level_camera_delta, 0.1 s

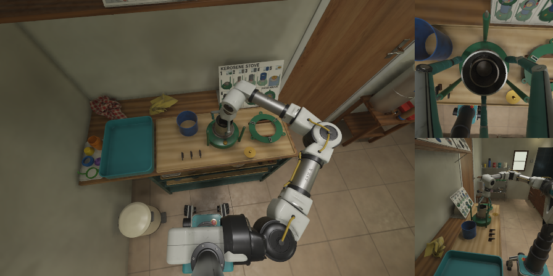R 93 874 532, -4 97 24, 94 12 -33, 116, tips 0 -65 199, 56 32 200, -56 32 200. Base. Camera 1044, 0 90 44, 100 0 0

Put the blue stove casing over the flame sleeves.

R499474500500500501501t500500500i501500500m499501500 B500500500
